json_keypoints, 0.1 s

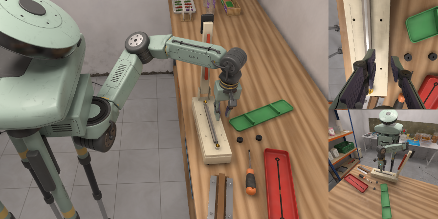R 683 123 134, 0 8 -100, 100 4 0, 27. Base. Camera 438 -662 889, 2 73 -68, 100 -4 -1
{"arm": {"points": [683.4, 113.3, 253.2, 659.3, 121.8, 133.6, 706.7, 123.7, 133.6]}, "base": [0.0, 0.0, 0.000]}

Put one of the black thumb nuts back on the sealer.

{"arm": {"points": [737.0, 76.5, 248.0, 704.2, 100.2, 130.5, 768.1, 102.8, 130.7]}, "base": [0.3, -0.3, 0.000]}
